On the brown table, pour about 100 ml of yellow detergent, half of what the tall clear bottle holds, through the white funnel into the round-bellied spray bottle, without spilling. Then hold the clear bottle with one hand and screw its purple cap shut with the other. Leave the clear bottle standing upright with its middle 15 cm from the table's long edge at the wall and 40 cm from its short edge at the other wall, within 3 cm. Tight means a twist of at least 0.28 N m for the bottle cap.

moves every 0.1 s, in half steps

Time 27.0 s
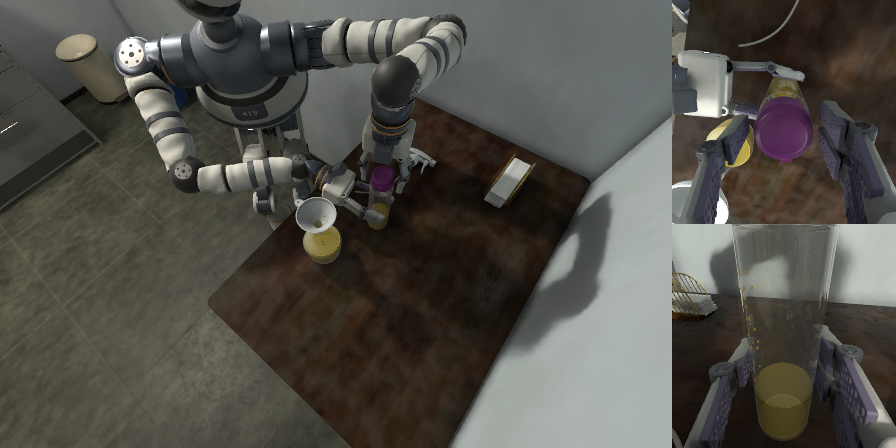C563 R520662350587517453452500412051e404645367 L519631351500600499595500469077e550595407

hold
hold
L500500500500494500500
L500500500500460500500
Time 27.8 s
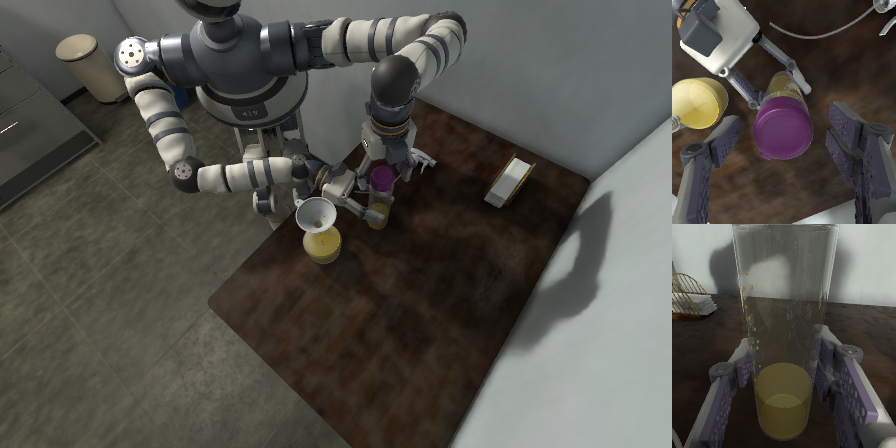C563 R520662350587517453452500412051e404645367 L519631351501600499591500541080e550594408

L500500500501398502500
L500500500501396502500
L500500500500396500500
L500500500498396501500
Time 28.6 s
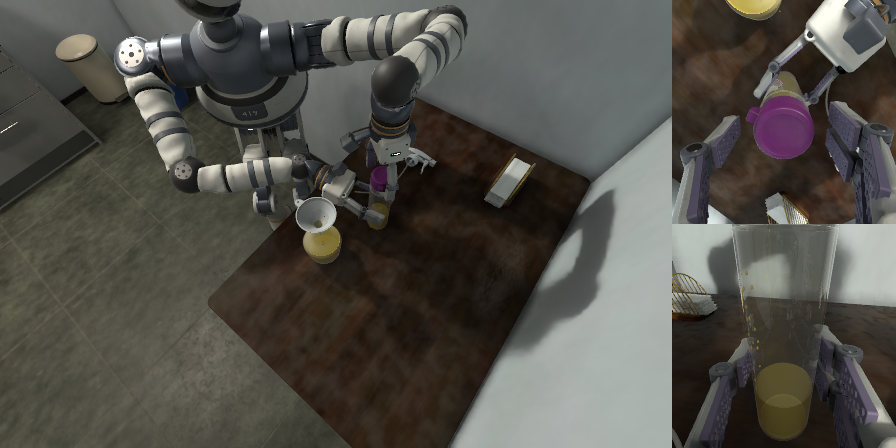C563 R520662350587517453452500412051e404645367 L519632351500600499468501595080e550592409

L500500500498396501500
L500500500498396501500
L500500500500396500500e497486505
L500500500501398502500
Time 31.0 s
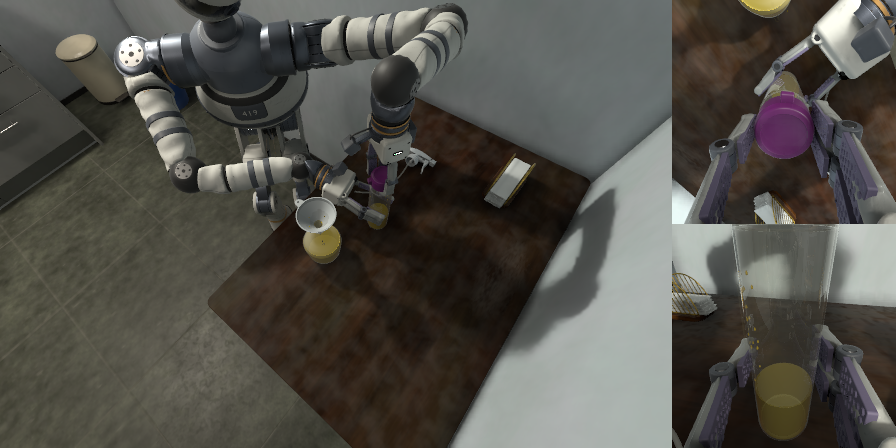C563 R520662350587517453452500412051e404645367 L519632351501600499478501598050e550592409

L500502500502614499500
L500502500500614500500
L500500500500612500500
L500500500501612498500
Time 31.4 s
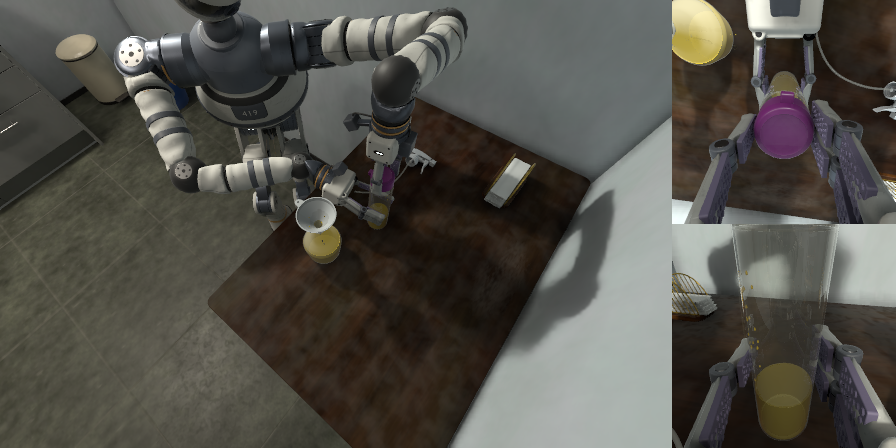C563 R520662350587517453452500412051e404645367 L519632351500600499555501584050e550593408

L500502500501612498500
L500502500501616498500
L501500502499616498500
L500500500499614498500
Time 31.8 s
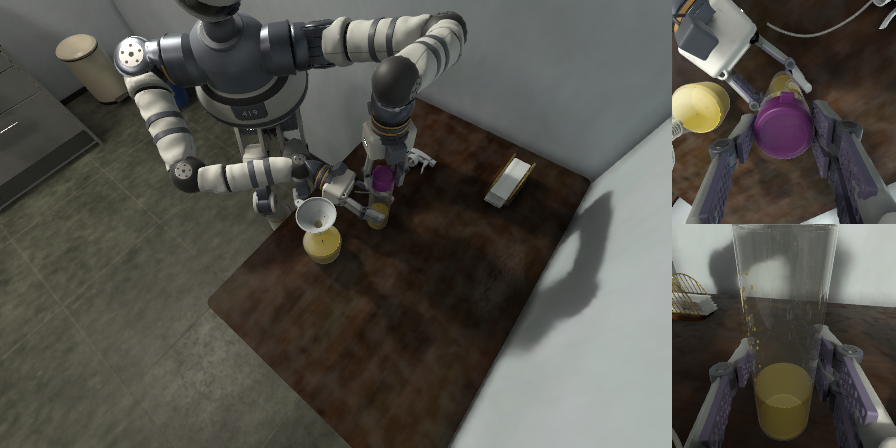C563 R520662350587517453452499412051e404645367 L519632351500600499598500517050e550595408

L500500500501606498500
L500500500501568498500
L501500502499530498500
hold
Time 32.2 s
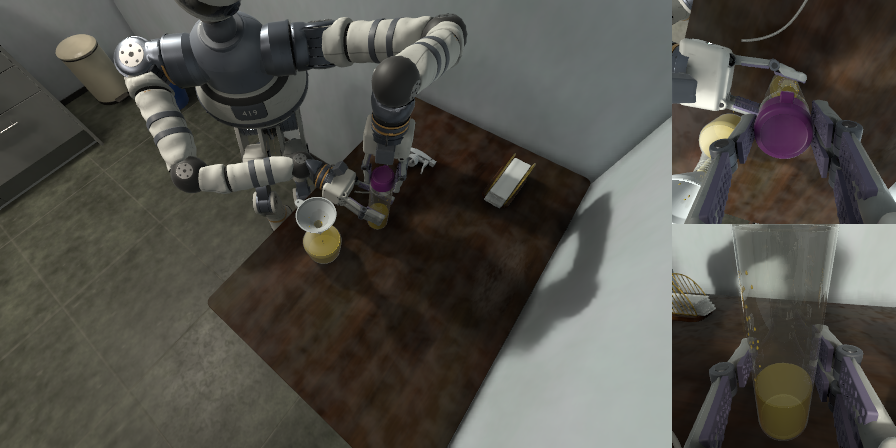C563 R520662350586517452451499413051e404646368 L519632351500600499598500478050e550595408

hold
hold
L500500500502516499500
L500500500501530498500
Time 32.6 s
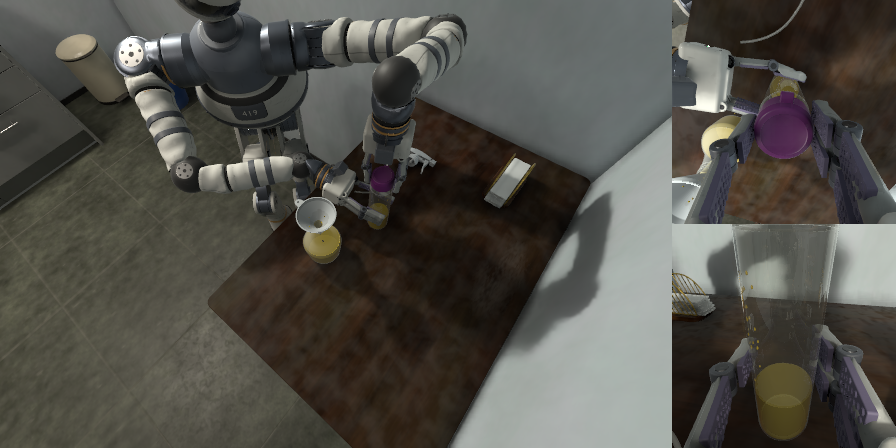C563 R520662350586517452451500413051e404646368 L519632351500600499596500472050e550595408

L500500500501526498500
hold
hold
R500500500501498502539 L501500502499502498537
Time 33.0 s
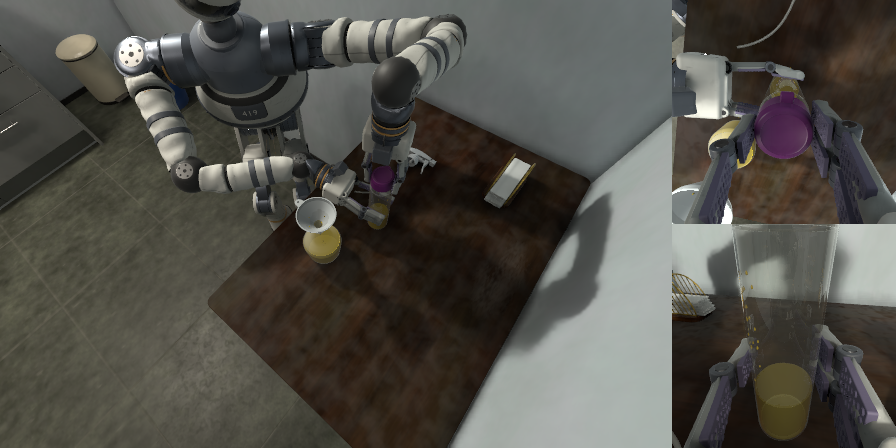C563 R520662350586517452451500413051e404646368 L519632351500600499594500466050e550595407

hold
hold
hold
R500500500502498499500
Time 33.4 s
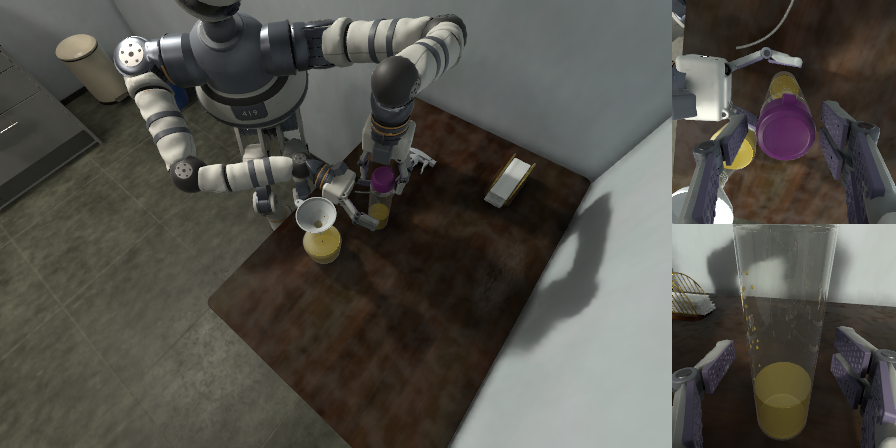C563 R520662350586517452452500412090e404645367 L519632351500600499594499465080e550595408

L500500500500502500500
hold
hold
R497500503 L500500500500492500500
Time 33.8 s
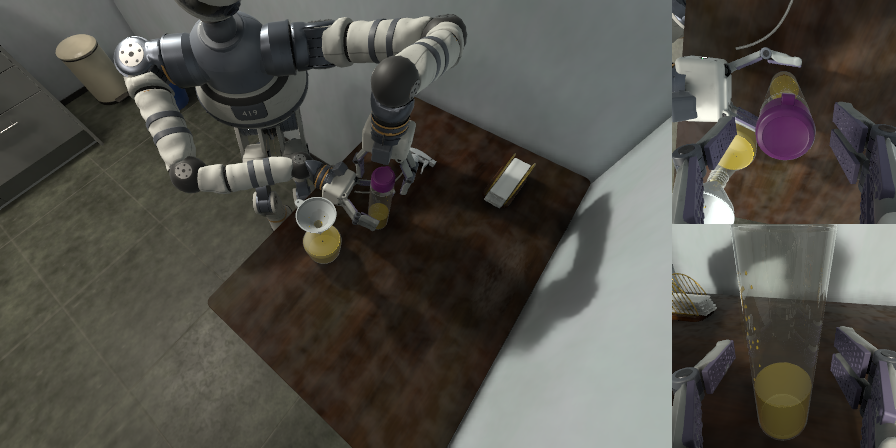C563 R520662350586517453452500412090e404645367 L519632351500600499593499464087e550596408

R479498512 L500500500500454500500
R455494526 L500500500500412500500
R430490537 L500500500501388502500
R415486546500498500500 L500500500501384502500
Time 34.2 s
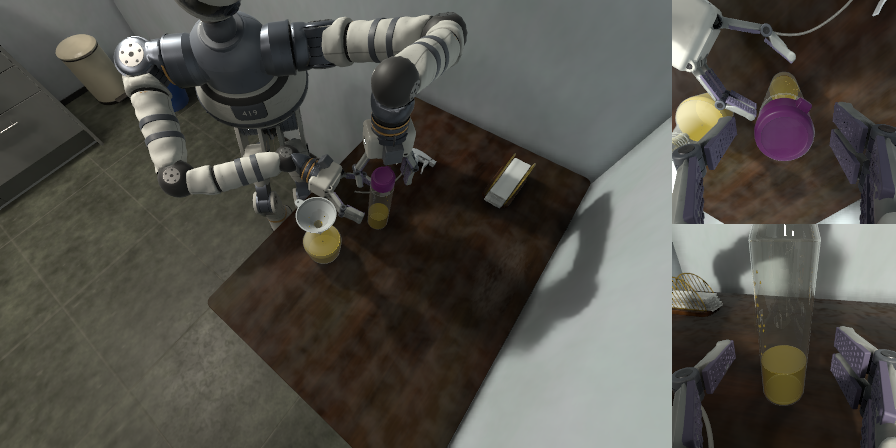C563 R510660356586517453452500412090e397646365 L519632351500600499597500525087e550595408

R408486550500496500500 L499500498500384500500
R410486549500494500500 L499500498500384500500
R425488543500492500500 L500500500498386501500
R441490534 L500500500498386501500
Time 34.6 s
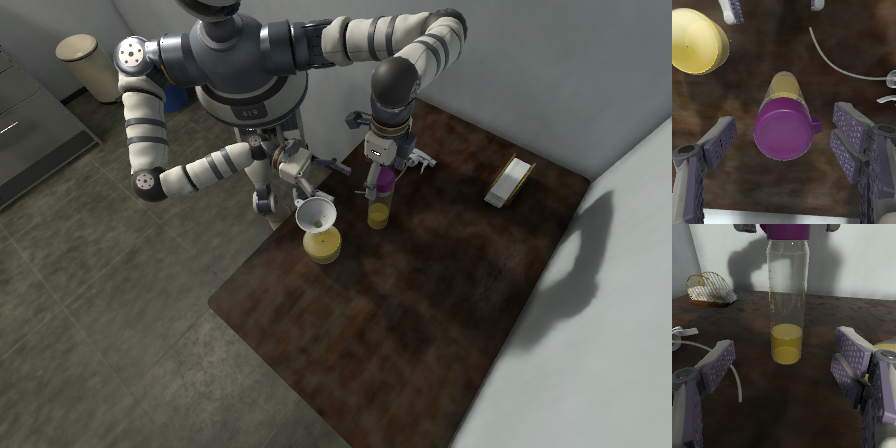C563 R492658365588518457456500410090e381647362 L519632351501600499548501588087e550593408

R468494518 L500500500500386500500
R488498508 L500500500501384502500
R500500500 L500500500498384501500
L500500500498386501500
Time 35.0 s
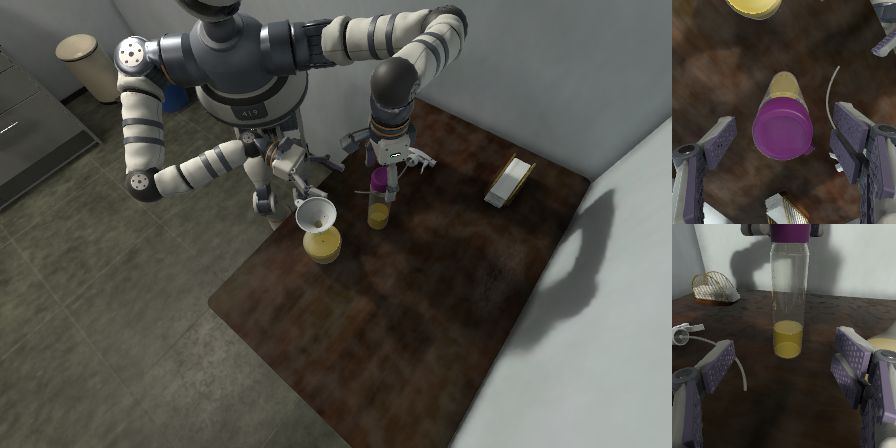C563 R490657367589518457456500410090e378647362 L519632351501600499467501595087e550592409

L500498500500386500500
L500500500501384502500
L500500500501384502500
L500500500498386501500
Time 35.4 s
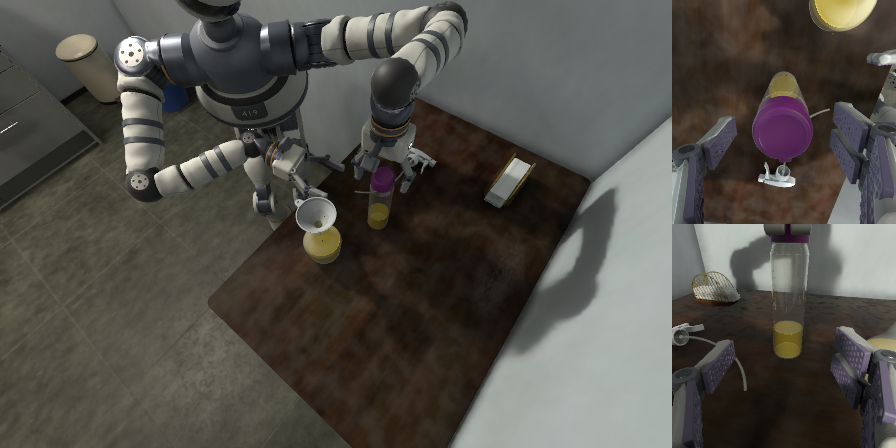C563 R490657367589517457456500410090e378647362 L519632351500600500409500541087e549591409

L500498500498386501500
L500500500500384500500e498486507
L500500500501384502500
L500500500498392501500
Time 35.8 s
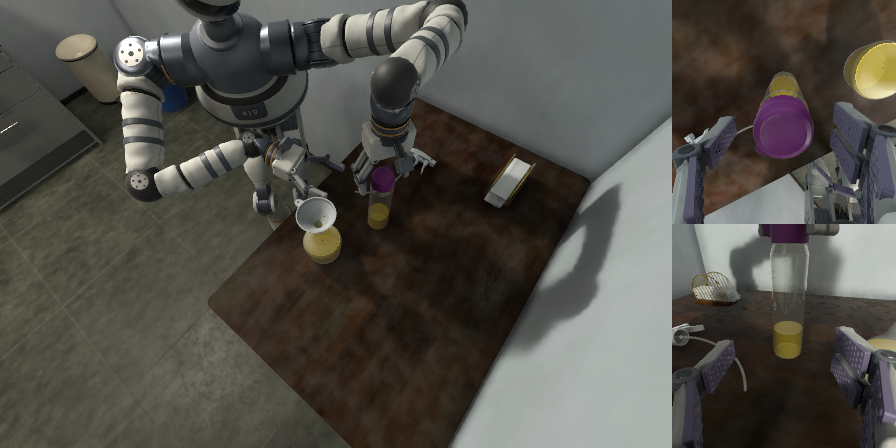C563 R490657367589517457456500410090e378647362 L519632351500600500408500461087e549588410

L500504500494428495500
L501508502490466486500
L498512501486484479500
L498516501481486476500
